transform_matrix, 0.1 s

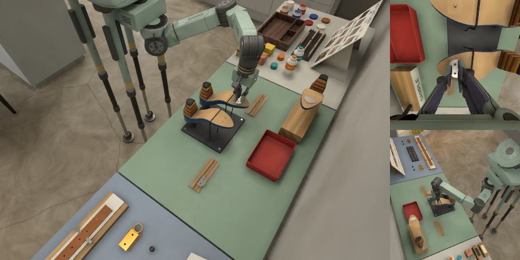R 732 -62 993, 0 0 -100, -100 0 0, 12. Base. Camera 979 -734 1732, -33 47 -82, 82 58 0
matrix: -0.005 -1.000 0.002 0.732 -1.000 0.005 0.001 -0.062 -0.001 -0.002 -1.000 0.993; gripper: 0.012
base: 0.000 0.000 0.000

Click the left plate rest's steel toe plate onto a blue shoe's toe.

matrix: -0.005 -1.000 -0.003 0.732 -1.000 0.005 0.001 -0.062 -0.001 0.003 -1.000 0.985
